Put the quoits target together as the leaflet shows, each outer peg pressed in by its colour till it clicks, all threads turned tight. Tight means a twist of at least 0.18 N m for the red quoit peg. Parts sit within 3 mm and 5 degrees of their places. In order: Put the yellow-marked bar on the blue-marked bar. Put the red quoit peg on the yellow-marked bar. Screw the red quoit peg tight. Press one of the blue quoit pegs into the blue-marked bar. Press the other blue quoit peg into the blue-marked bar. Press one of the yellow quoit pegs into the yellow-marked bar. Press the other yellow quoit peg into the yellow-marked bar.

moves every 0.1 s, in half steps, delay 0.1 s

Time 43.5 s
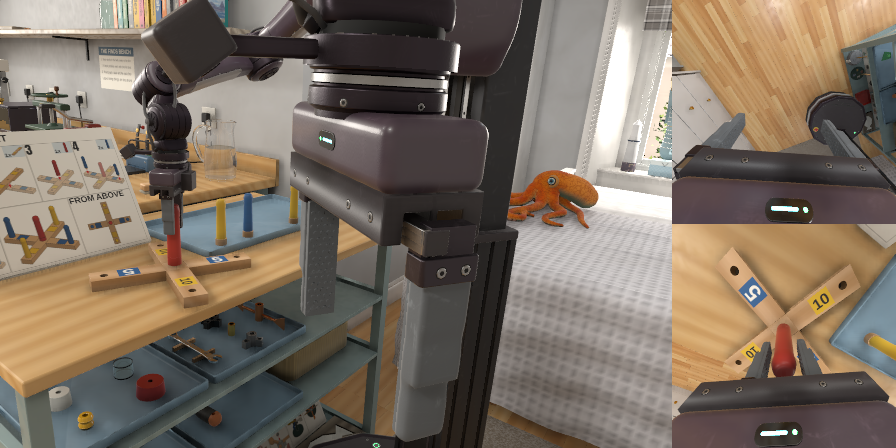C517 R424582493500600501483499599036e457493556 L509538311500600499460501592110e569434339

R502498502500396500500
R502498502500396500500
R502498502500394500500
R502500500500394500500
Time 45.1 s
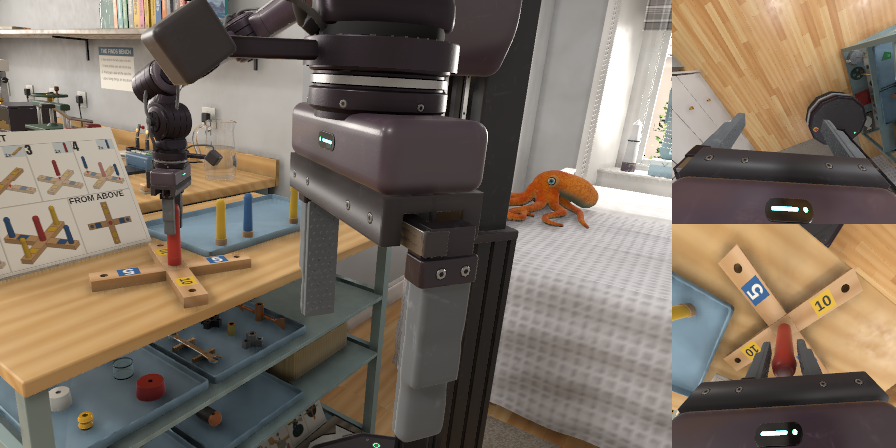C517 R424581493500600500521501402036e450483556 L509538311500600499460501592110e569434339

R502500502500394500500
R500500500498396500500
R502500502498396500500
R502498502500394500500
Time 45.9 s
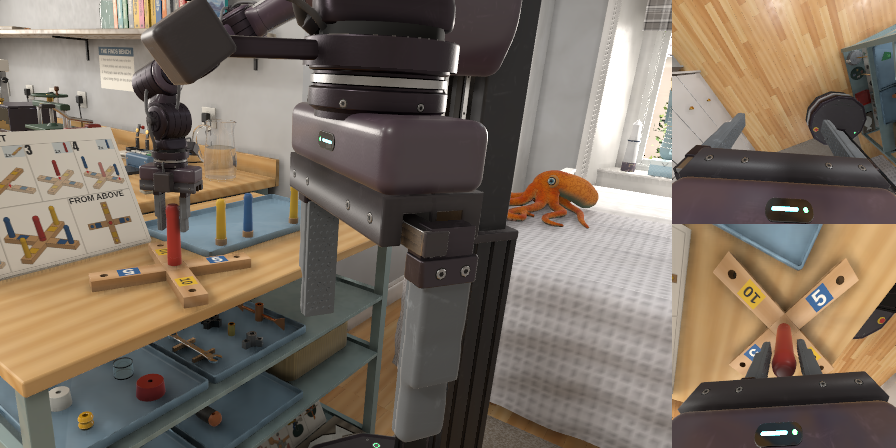C517 R424581493500600500600500491036e448479556 L509538311500600499460501592110e569434339

R502500502500500500464
hold
hold
hold
hold
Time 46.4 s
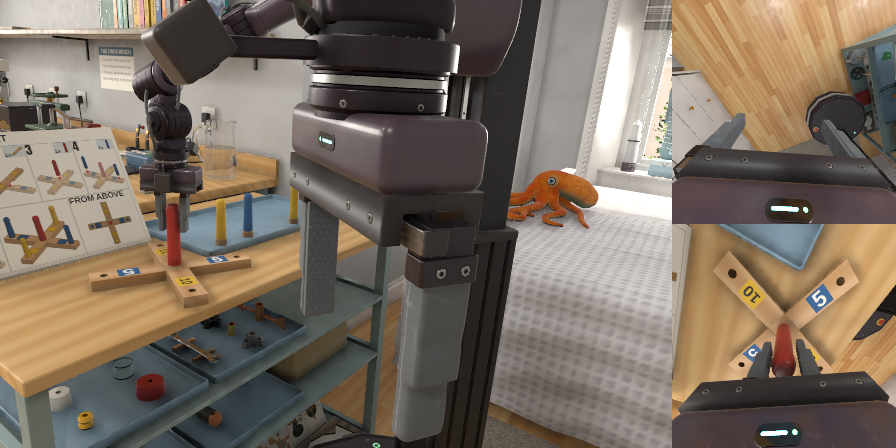C517 R424581493500600500600500491027e448480555 L509538311500600499460501592110e569434339

hold
R502498502500508500500
R502500502500544500500
R502500502500584500500e500504498
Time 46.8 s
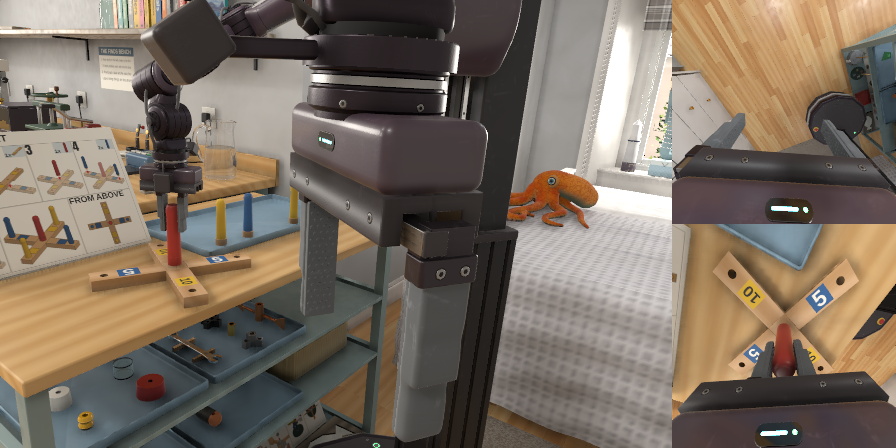C517 R424581493500600500599500485026e449480556 L509538311500600499460501592110e569434339

R502500502500602500500
R502502502500604500500
R502502502500604500500
R502502502500606500500
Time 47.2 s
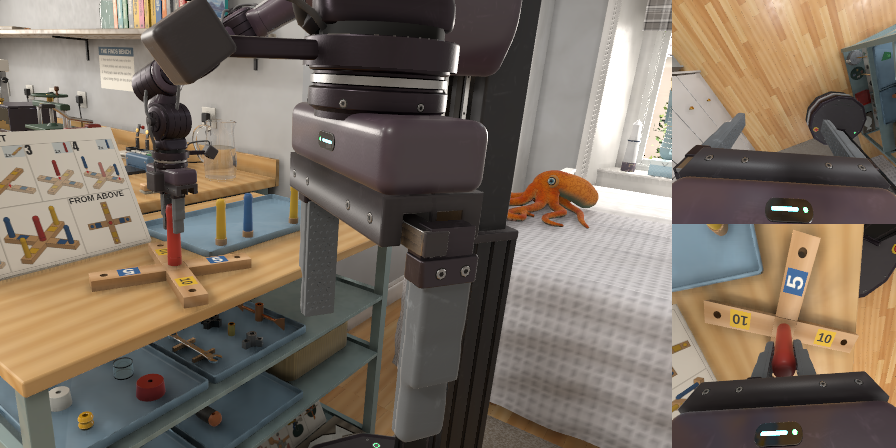C517 R424581493500600500561500421026e450482556 L509538311500600499460501592110e569434339

R500502502500606500500
R500502502500604500500
R502502502500606500500
R502502502500606500500
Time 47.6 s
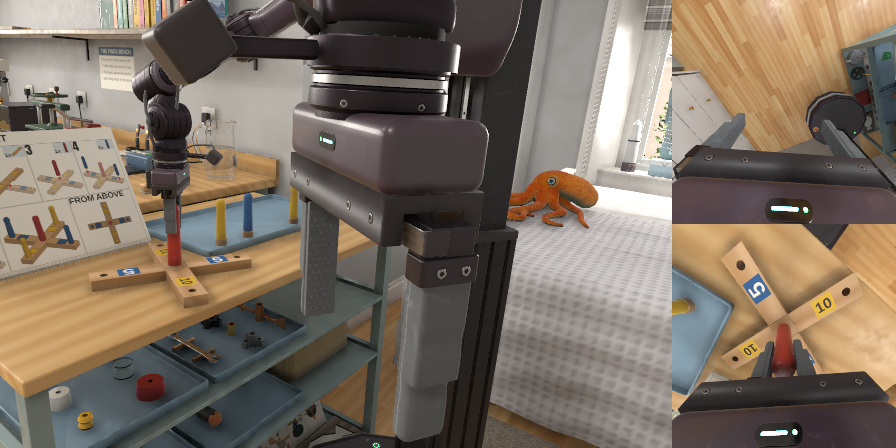C517 R424581493500600500486500401026e452484556 L509538311500600499460501592110e569434339

R502502502500604500500
R502502502500604500500
R502502502500606500500
R502502502500606500500e502510496
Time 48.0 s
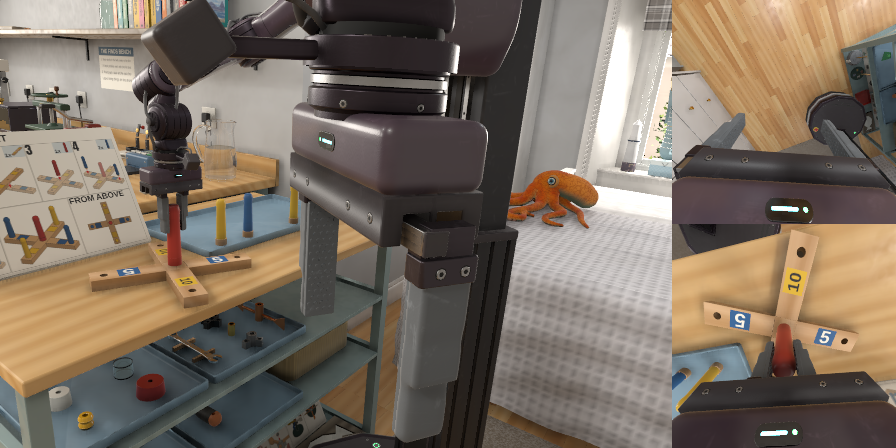C517 R424581493500600500420500441026e453487557 L509538311500600499460501592110e569434339

R502502502500604500500
R502502502500604500500
R502502502500606500500
R502502502500606500500
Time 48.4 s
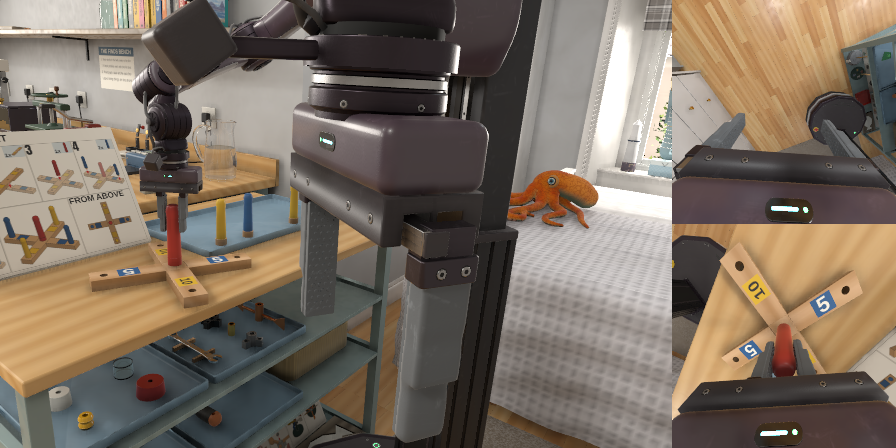C517 R424581493500600500401500516026e455489557 L509538311500600499460501592110e569434339

R502502502500604500500
R502502502500604500500
R500502502500604500500
R500502502500604500500
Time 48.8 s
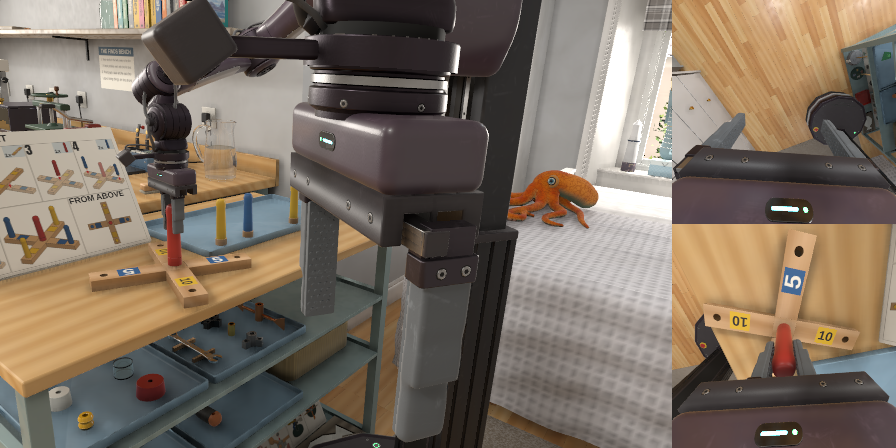C517 R424582493500600501442499582026e457492556 L509538311500600499460501592110e569434339

R500502502500606500500e504510497
R500502502500606500500
R500502500500606500500
R500502500500598500500
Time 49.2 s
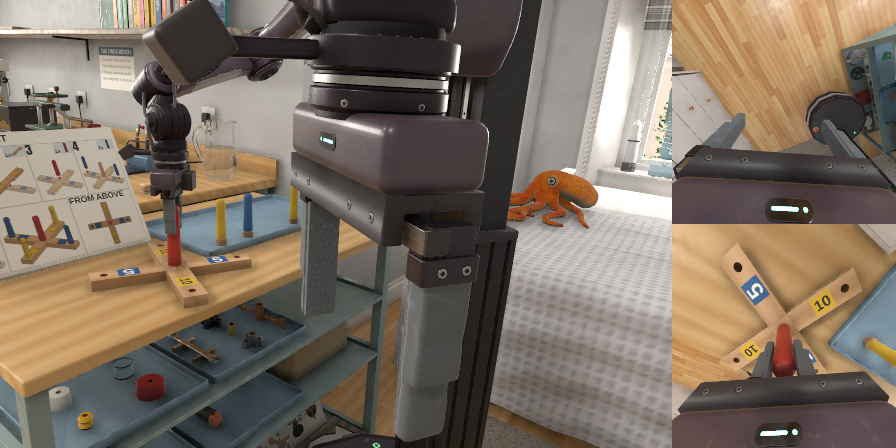C517 R424582493500600500518500598026e458495556 L509538311500600499460501592110e569434339

R502502502500562502500
hold
hold
hold
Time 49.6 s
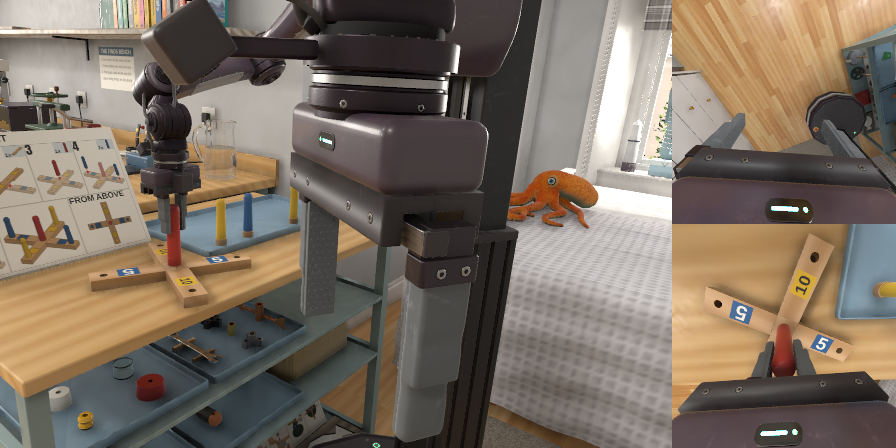C517 R424582493500600501553500585026e459496556 L509538311500600499460501592110e569434339

R502502502500500500510
hold
hold
hold
R500500502498474500500
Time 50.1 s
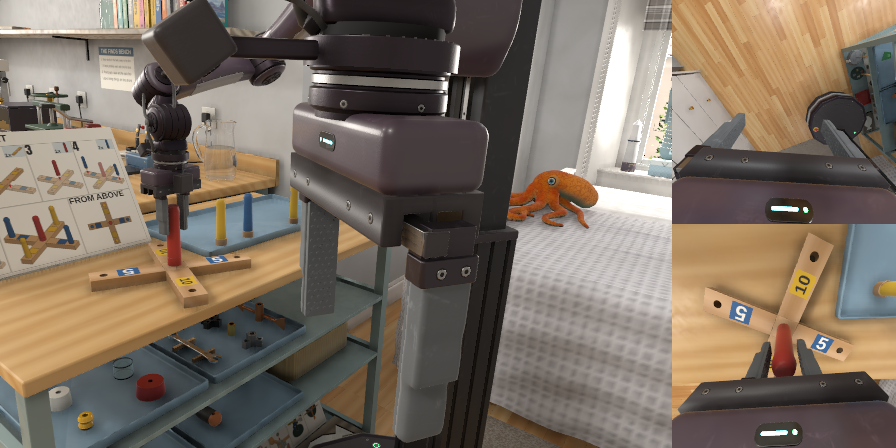C517 R424582493500600501553500585036e459496556 L509538311500600499460501592110e569434339

R502498502500432500500
R502498502500404500500
R500498502500396500500
R500498502500396500500
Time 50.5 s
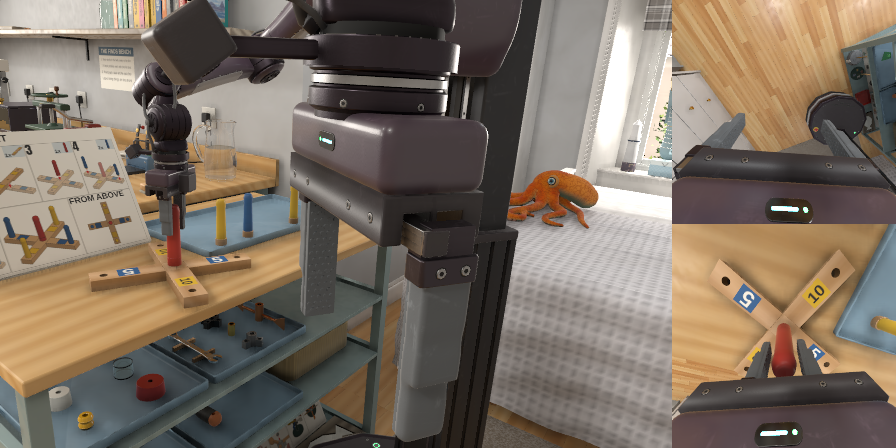C517 R424582493500600500503500600036e458494556 L509538311500600499460501592110e569434339

R502498502500396500500
R502500502500396500500
R502500502500396500500
R502498502500396500500
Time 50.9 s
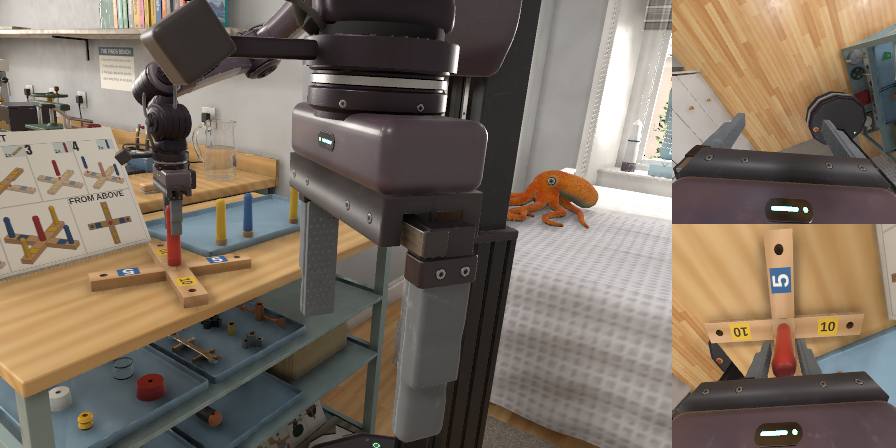C517 R424582493500600501431499572036e456491556 L509538311500600499460501592110e569434339

R500498502500396500500e486484498
R502498502500394500500
R502498502500394500500
R502500500500396500500
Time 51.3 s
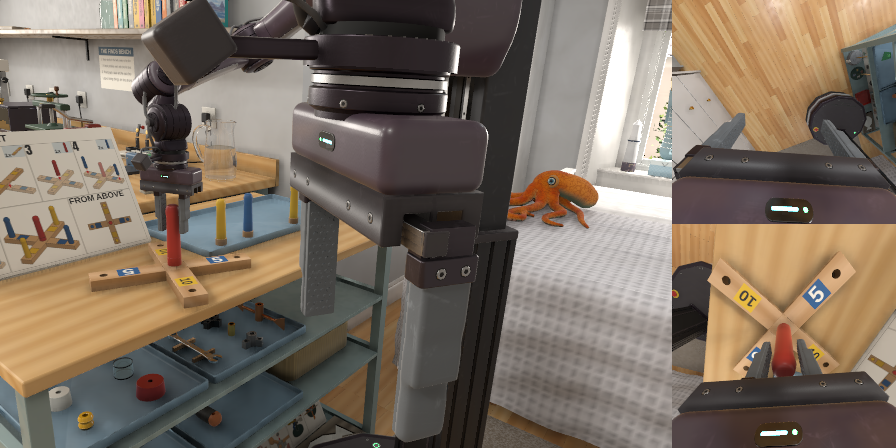C517 R424582493500600501400500501036e454488556 L509538311500600499460501592110e569434339

R502500502500396500500
R500498502500394500500
R500498502500394500500
R502500502500396500500
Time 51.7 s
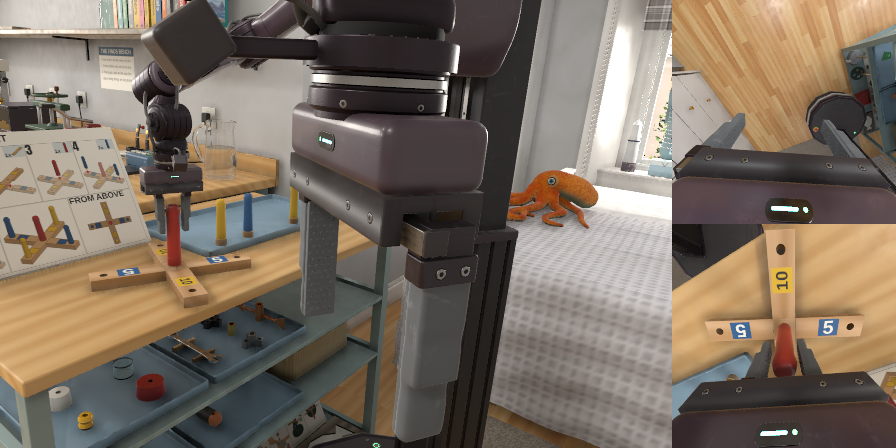C517 R424582493500600501430500429036e452486556 L509538311500600499460501592110e569434339

R502500502500396500500
R502498502500394500500
R502498502500396500500
R502498502498396500500e488482497
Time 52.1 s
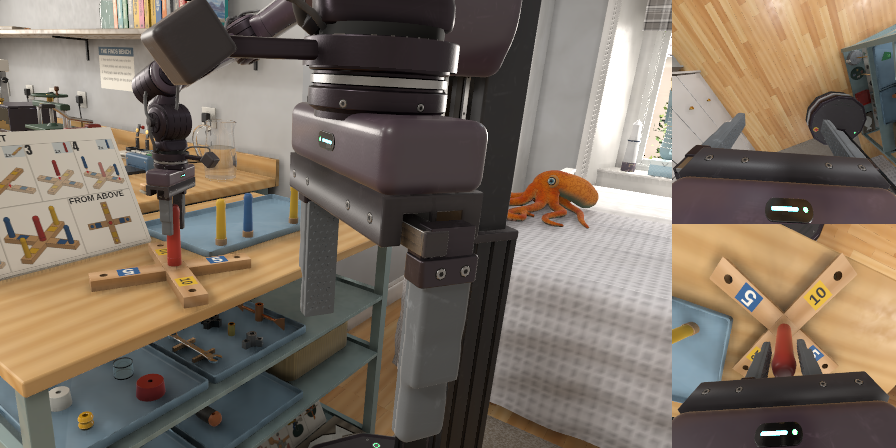C517 R424582493499600501502501400036e451484556 L509538311500600499460501592110e569434339

R500498502498394500500
R500498502500394500500
R502500502500396500500
R502500502500396500500
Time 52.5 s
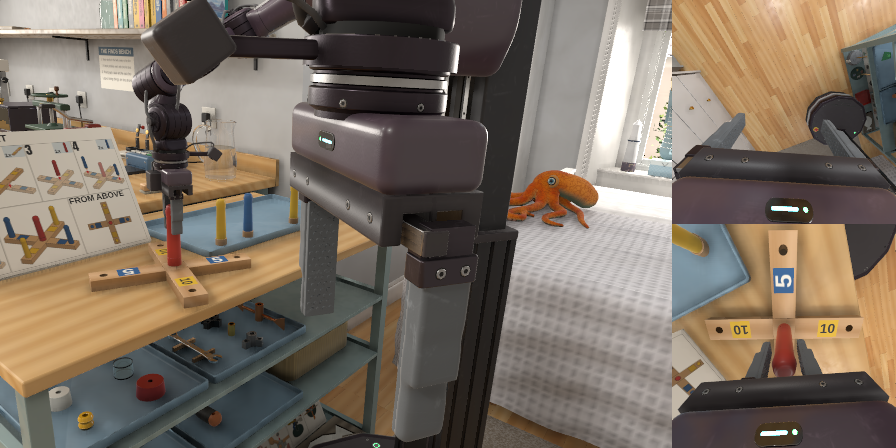C517 R424581493500600500573500431036e449480556 L509538311500600499460501592110e569434339

R502498502500396500500
R502498500500418500500
R502500502500460500500
R502500502
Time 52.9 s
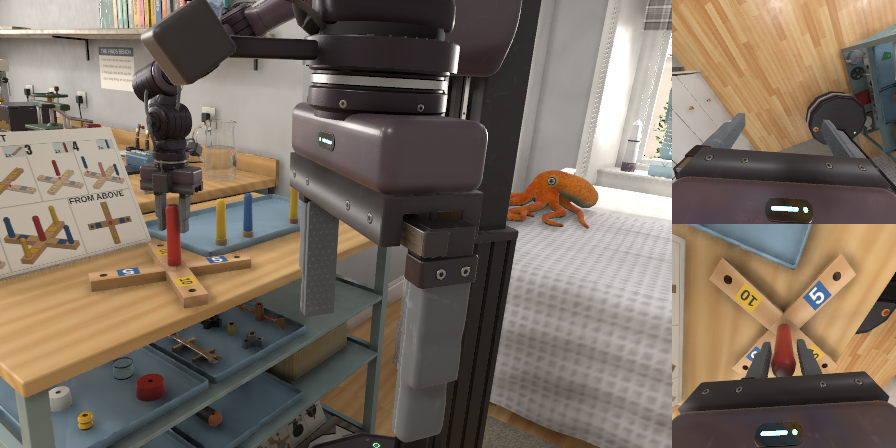C517 R424581493500600500600500490036e448479555 L509538311500600499460501592110e569434339

hold
R502498502500502500464
hold
R500500502
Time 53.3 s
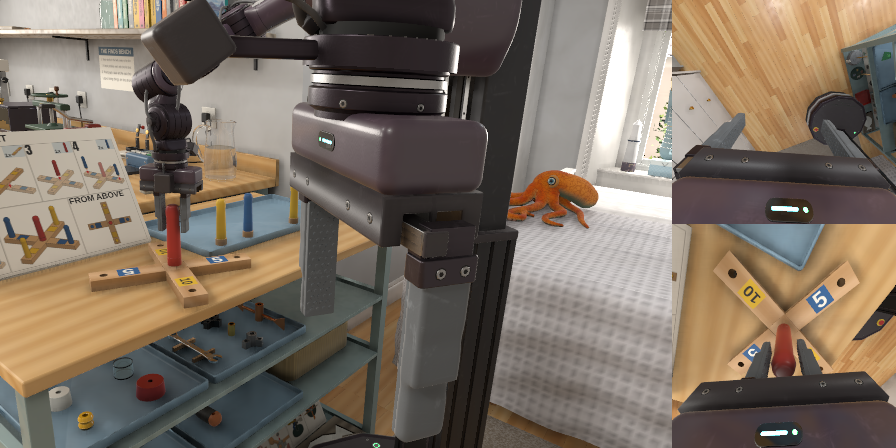C517 R424581493500600501600500491036e448479555 L509538311500600499460501592110e569434339

hold
hold
hold
hold
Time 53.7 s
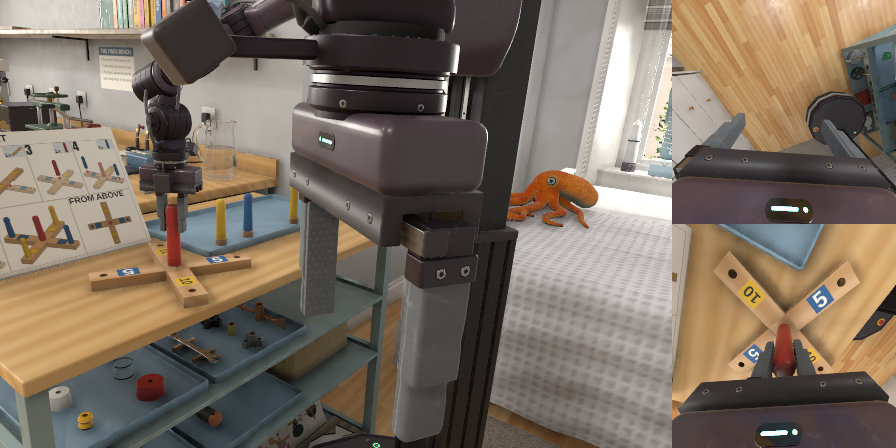C517 R424581493500600501600500491026e448479555 L509538311500600499460501592110e569434339

hold
R502500502498524500500
R502500502498566500500
R502502502500594500500
R502502502500604500500
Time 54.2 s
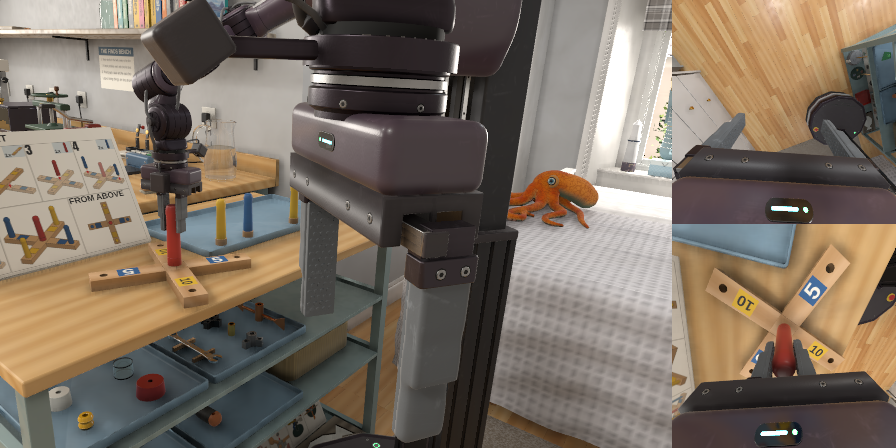C517 R424581493500600500587500451026e449480556 L509538311500600499460501592110e569434339

R502502502500604500500
R502502502500604500500
R502502502500606500500
R502502502500606500500
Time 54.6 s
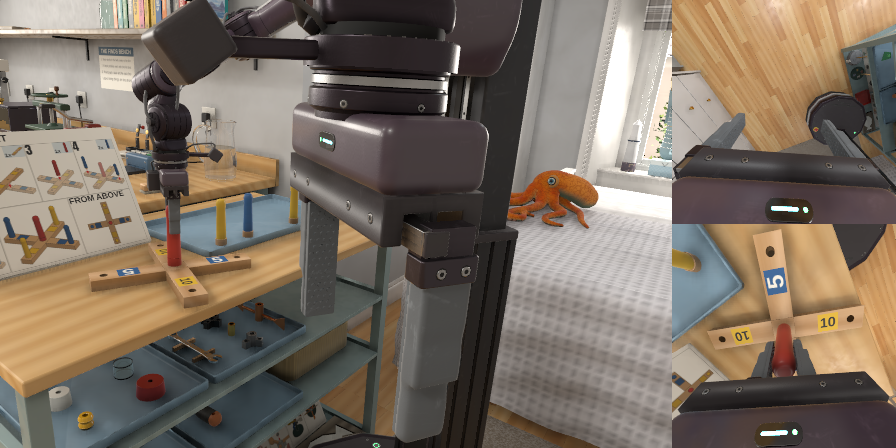C517 R424582493500600500525500403026e451483556 L509538311500600499460501592110e569434339

R502502502500604500500
R502502502500604500500
R502502502500606500500e502508498
R502502502500606500500
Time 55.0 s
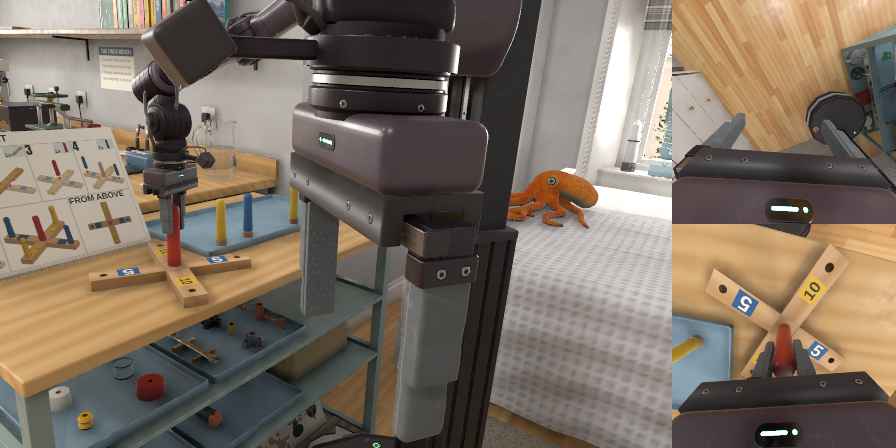C517 R424582493500600500449500414026e452485556 L509538311500600499460501592110e569434339

R502502502500604500500
R502502502500604500500
R502502502500606500500
R502502502500606500500
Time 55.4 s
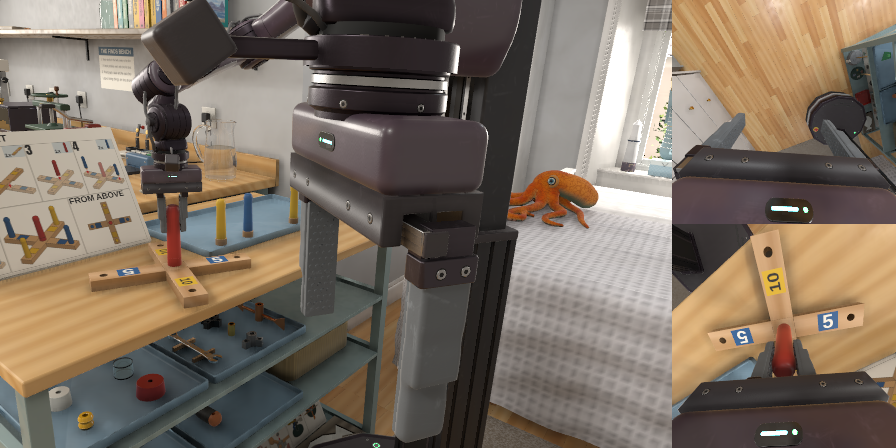C517 R424582493500600500403500477026e454488556 L509538311500600499460501592110e569434339

R502502502500604500500
R502502502500604500500
R502502502500606500500
R502502502500604500500
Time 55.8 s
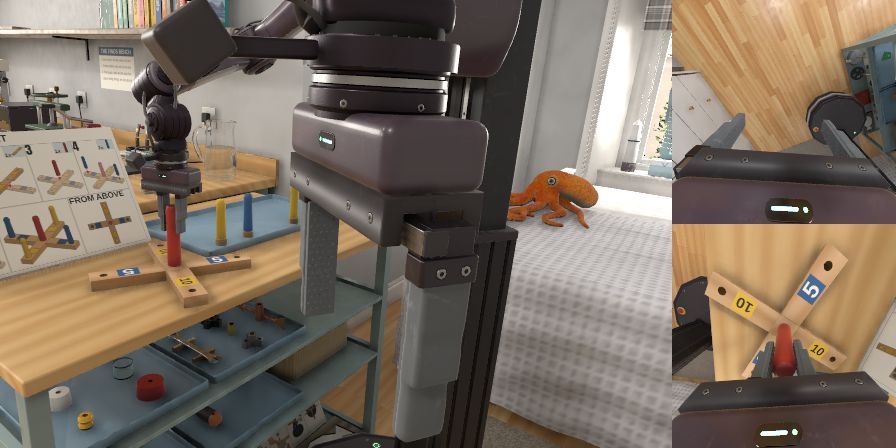C517 R424582493500600500415500553026e456491556 L509538311500600499460501592110e569434339

R502502502500604500500
R502502502500604500500e504510497
R502502502500604500500
R502502502500606500500
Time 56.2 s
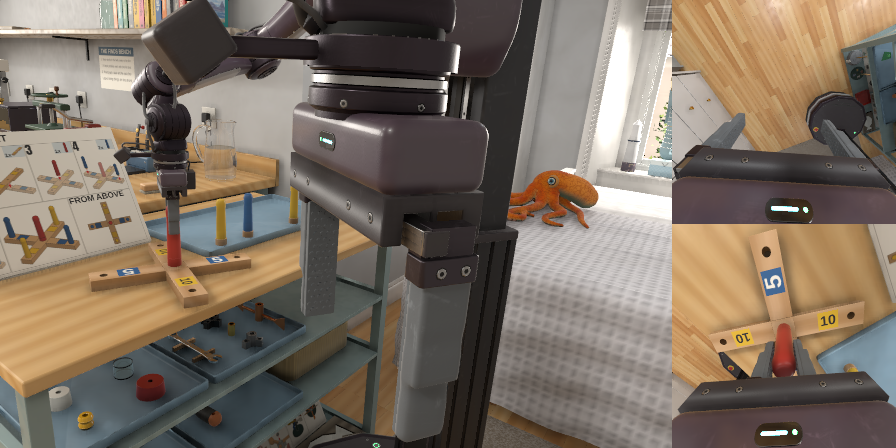C517 R424582493500600500478500598026e457493556 L509538311500600499460501592110e569434339

R502502502500606500500
R502502502500604500500
R502502502500580500500
R502502502500538500500
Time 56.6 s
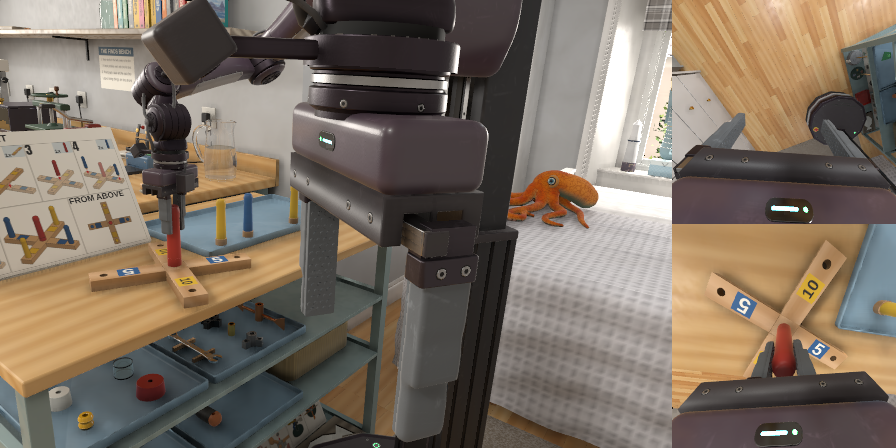C517 R424582493500600500549500587026e459496556 L509538311500600499460501592110e569434339

R502502502500510500500
hold
hold
R502502502500500500510
hold
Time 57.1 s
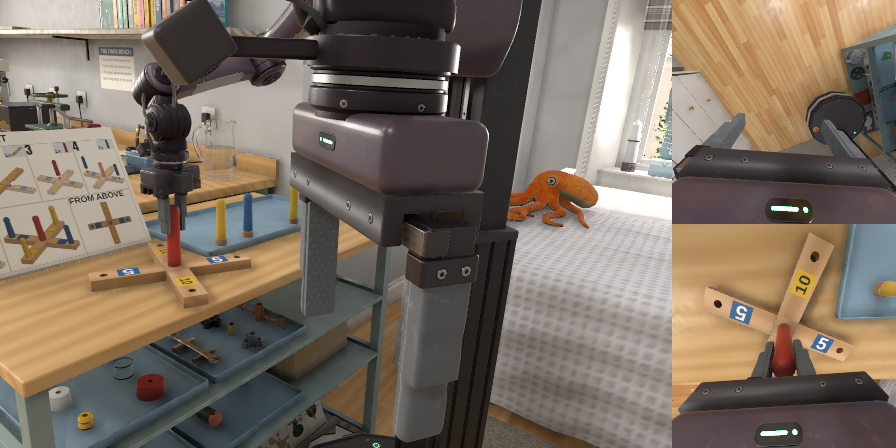C517 R424582493500600500553500585026e460496556 L509538311500600499460501592110e569434339

hold
R502502502500498500500
hold
hold
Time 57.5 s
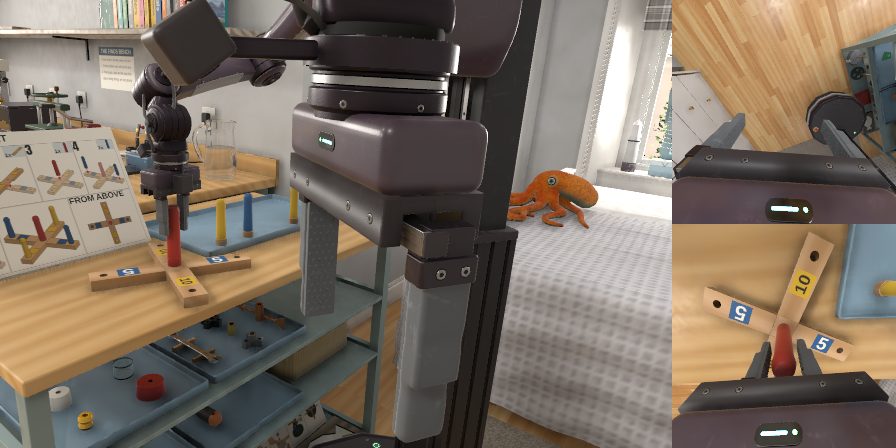C517 R424582493500600500553500585036e460496556 L509538311500600499460501592110e569434339

R500498502500476500500
R500500502500434500500
R502500502500404500500
R502498502500396500500
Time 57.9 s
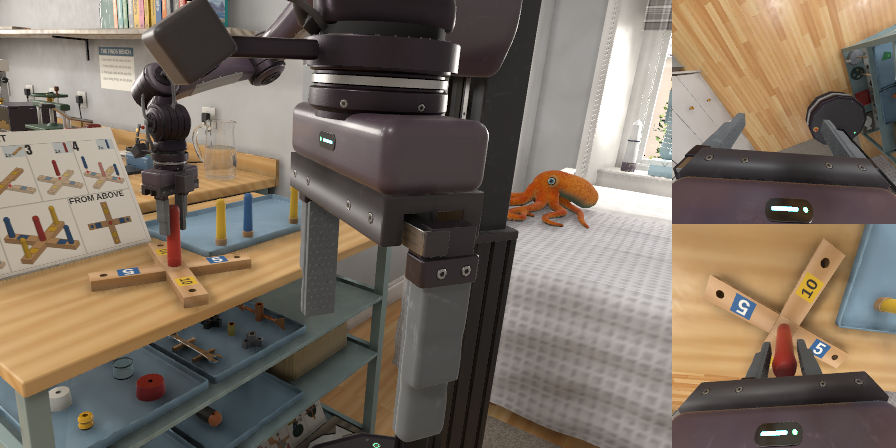C517 R424582493500600501523499597036e458495556 L509538311500600499460501592110e569434339

R502498502500396500500
R502500502500396500500
R500498502500394500500
R502498502500394500500e486482500
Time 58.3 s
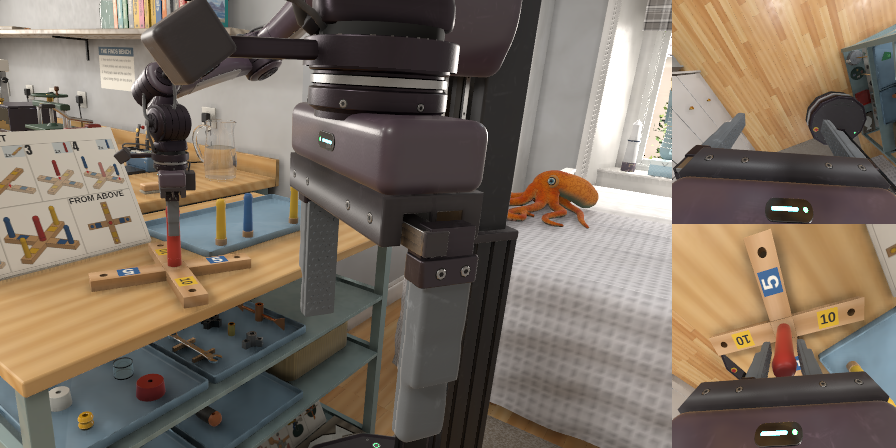C517 R424582493500600501447499585036e457492556 L509538311500600499460501592110e569434339

R502498502500396500500
R500500502500396500500
R502500502500394500500
R502498502500396500500
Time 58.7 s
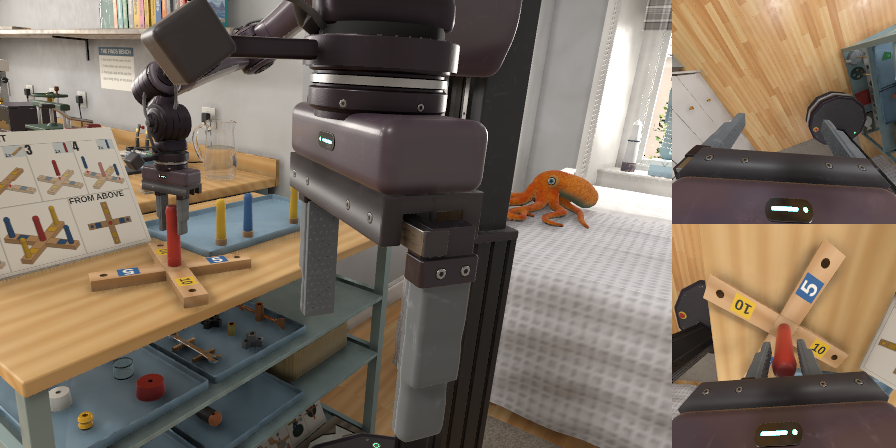C517 R424582493500600501402499520036e454489556 L509538311500600499460501592110e569434339

R502498502498396500500
R502500502500396500500
R500498502500396500500
R502498500500394500500
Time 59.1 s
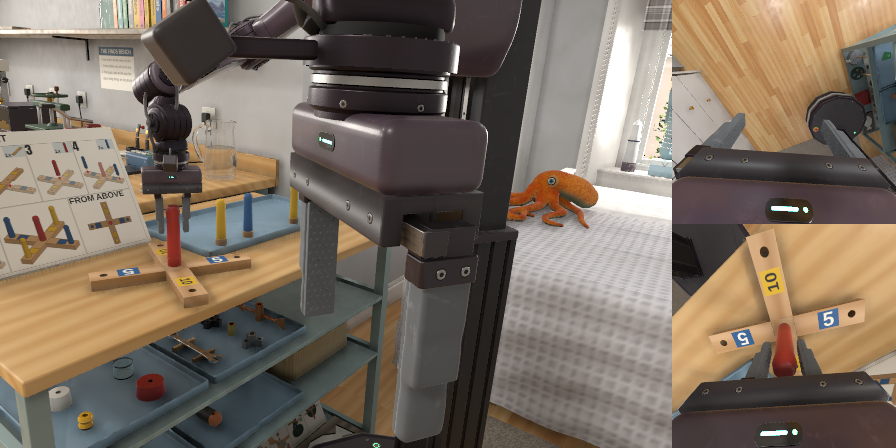C517 R424582493500600500417500445036e453487556 L509538311500600499460501592110e569434339

R502500502500394500500
R502500502500396500500
R500498502500396500500
R502498502500396500500
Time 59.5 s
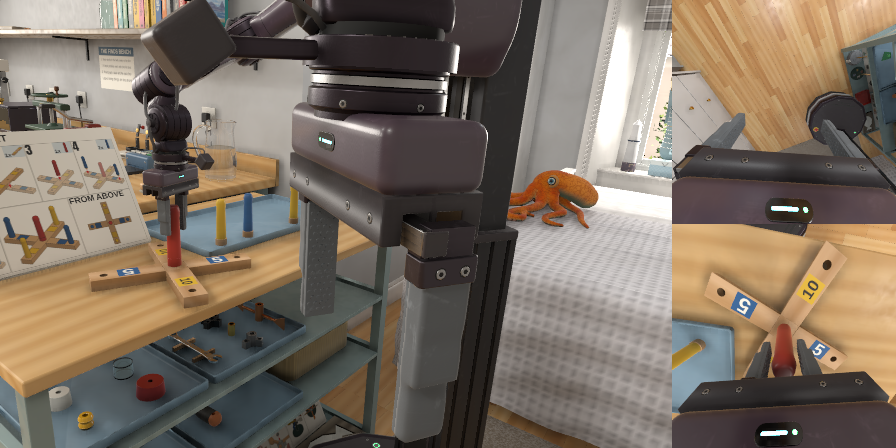C517 R424582493500600501482500402036e451484556 L509538311500600499460501592110e569434339

R502498502500396500500e488484497
R500500502498394500500
R500500502498394500500
R502498504500396500500
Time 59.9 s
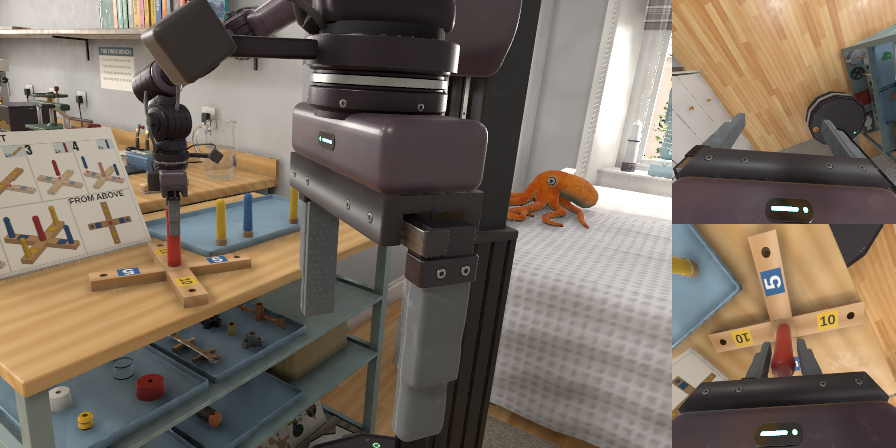C517 R424582493500600500558500418036e449481556 L509538311500600499460501592110e569434339

R502498502500396500500
R502500502500396500500
R502498502500418500500
R502498502500460500500
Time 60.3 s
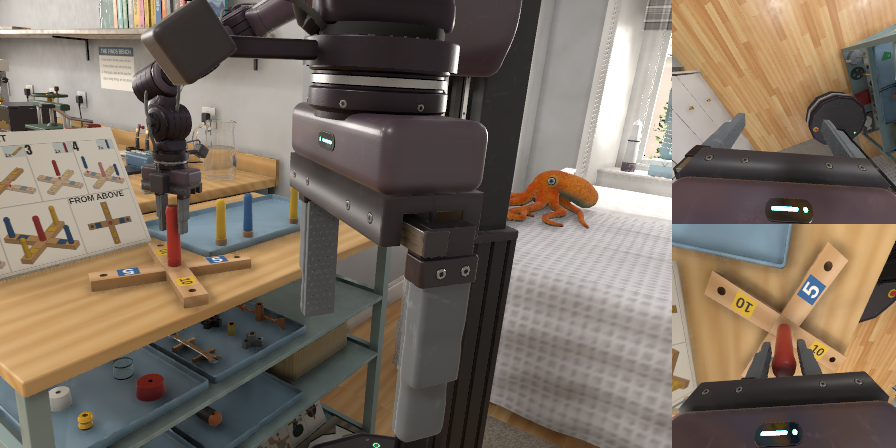C517 R424582493500600500598500482036e448479555 L509538311500600499460501592110e569434339

hold
hold
R502500500500502500464
hold
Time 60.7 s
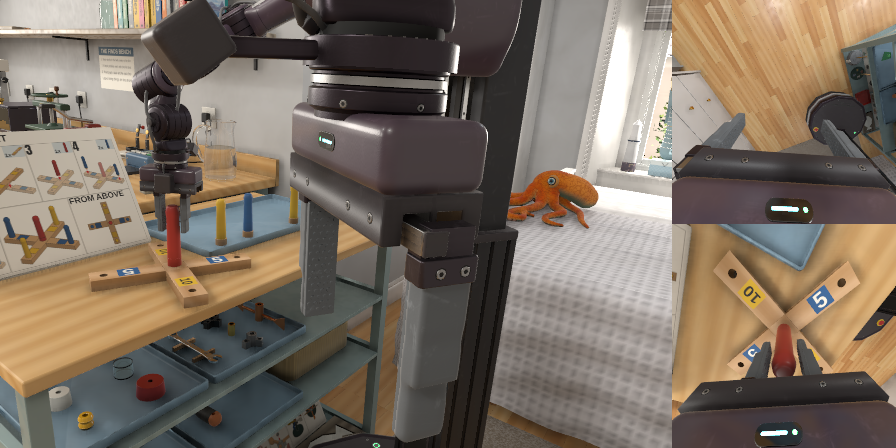C517 R424582493500600501600500491036e448479555 L509538311500600499460501592110e569434339

hold
hold
hold
hold
